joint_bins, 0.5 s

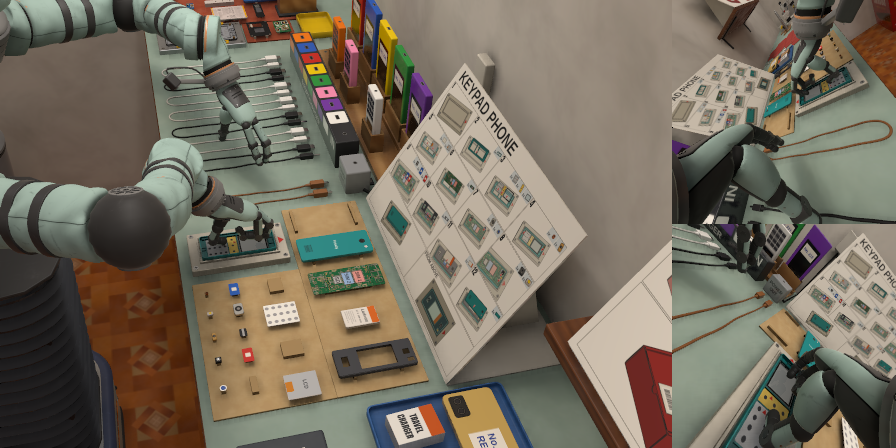R joints 113 68 -103 129 -152 80 -101, 512 -152 18, -1 0 -100, 100 -5 -1, 30, tips 13 10 91, 13 69 92, 5 37 62. L joints 84 51 -52 108 96 -80 40, 546 36 72, 0 0 -100, -57 82 0, 81, tips 13 10 103, 18 -89 104, 3 -90 105. Torso joints 125. Base. Camera 396 -1106 922, 21 71 -67, 97 -25 4

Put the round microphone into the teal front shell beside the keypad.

128 129 128 132 126 130 129 95 128 128 128 128 128 128 128 128 128 128 128 128 128 128 128 128 255 128 128 128 128 128 128 128 128 128 128 128 128 128
